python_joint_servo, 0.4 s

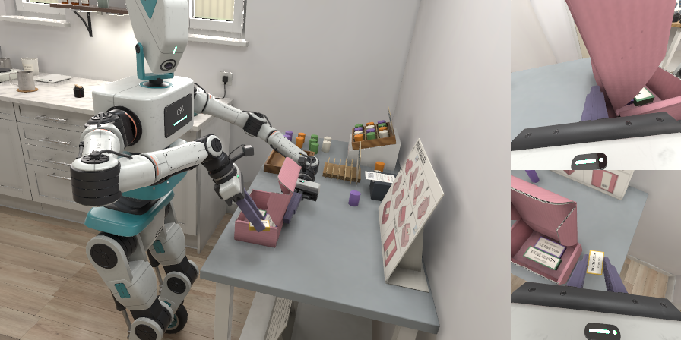R joints 99 63 -100 135 -118 67 61, 462 -187 986, 54 17 -82, 30 -96 0, 35. L joints 64 30 -81 61 -36 64 -95, 519 8 893, -14 -91 -38, -99 15 2, 0. Torso joints 370. Base. Camera 623 -1055 1554, -19 89 -42, 97 24 7
right.servo_j([1.736, 1.095, -1.739, 2.348, -2.053, 1.170, 1.071])
right.gripper.move(0.035)
left.servo_j([1.110, 0.525, -1.415, 1.068, -0.623, 1.111, -1.658])
left.gripper.move(0.000)
torso.move(0.370)
base.move(0.000, 0.000, 0.000)

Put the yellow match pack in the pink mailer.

right.servo_j([1.696, 0.675, -1.723, 2.359, -2.155, 1.445, 1.600])
right.gripper.move(0.025)
left.servo_j([1.107, 0.524, -1.416, 1.065, -0.624, 1.110, -1.662])
torso.move(0.373)
